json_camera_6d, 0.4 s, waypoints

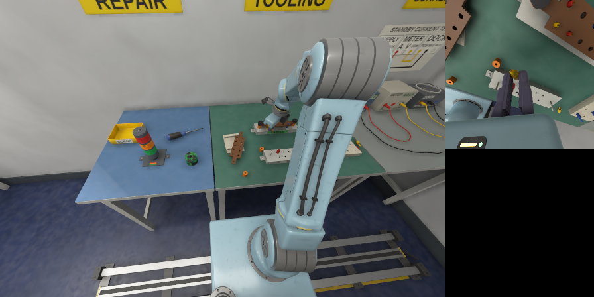R 235 -104 706, -8 58 81, 70 -55 46, 11. Base. Camera 585, 0 -64 -77
{"arm": {"position": [0.235, -0.104, 0.706], "rotation": [-0.711, -0.604, 0.361, 0.699, -0.545, 0.463], "gripper": 0.011}, "base": [0.000, 0.000, 0.000]}

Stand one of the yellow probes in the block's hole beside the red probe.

{"arm": {"position": [0.261, -0.054, 0.664], "rotation": [-0.623, -0.778, -0.079, 0.656, -0.574, 0.490], "gripper": 0.002}, "base": [0.000, 0.000, 0.000]}
